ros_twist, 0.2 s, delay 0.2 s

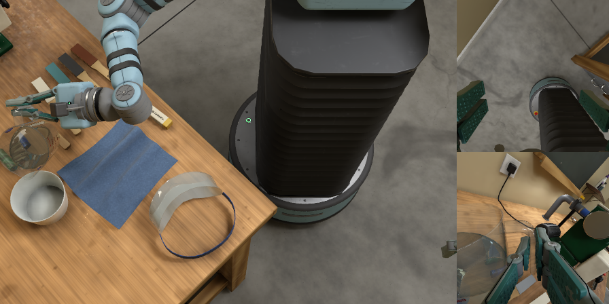R 286 -648 183, -8 -97 -23, -83 -6 55, 7. L 552 211 125, 0 0 -100, 0 -100 0, 120. Camera 769 -244 1096, -39 0 -92, -1 100 0

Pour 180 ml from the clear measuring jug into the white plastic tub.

right_twist: {linear: {x: -0.001, y: 0.002, z: -0.005}, angular: {x: 0.00, y: 0.00, z: 0.00}}
right_gripper: {position: 0.000}
left_twist: {linear: {x: 0.000, y: 0.000, z: 0.000}, angular: {x: 0.00, y: 0.00, z: 0.00}}
left_gripper: {position: 0.120}
